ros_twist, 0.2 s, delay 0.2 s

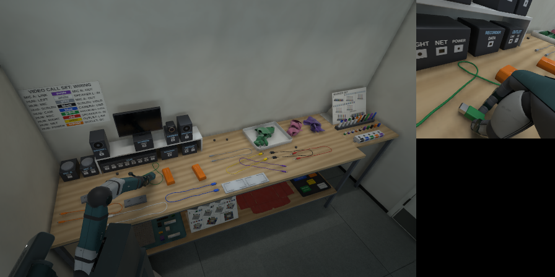R -41 -632 15, 33 -31 -89, -68 -73 0, 4, tips 16 33 124, 16 58 126, 6 45 62. Base. Camera -448 351 1282, 0 -75 -66, -100 -3 3

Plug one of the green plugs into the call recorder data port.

twist: {linear: {x: 0.007, y: -0.011, z: -0.007}, angular: {x: -0.61, y: -0.50, z: -0.44}}
gripper: {position: 0.000}
thumb: {thumb_x: 0.004, thumb_y: 0.020, thumb_z: -0.005}
index: {index_x: 0.004, index_y: -0.015, index_z: -0.005}
middle: {middle_x: 0.000, middle_y: 0.000, middle_z: 0.000}
cmd_vel: {linear: {x: 0.000, y: 0.000}, angular: {z: 0.00}}
